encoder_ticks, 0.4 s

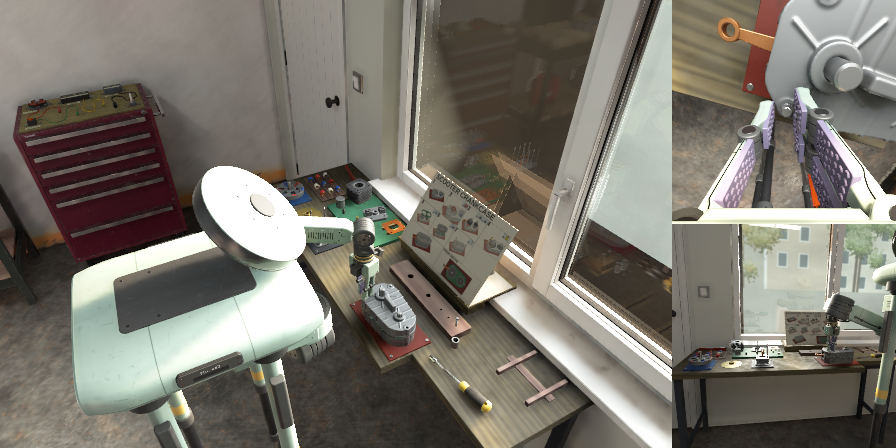R joints -106 108 82 131 71 84 -44, 506 212 101, 0 0 -100, 31 -95 0, 18. Torso joints 587. Base. Camera -6 -764 1209, 32 73 -60, 90 -43 -4
847,3276,2982,3539,2860,3004,1548,18,587,0,0,2048

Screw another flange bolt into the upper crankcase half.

844,3279,2981,3543,2857,3002,915,18,587,0,0,2048
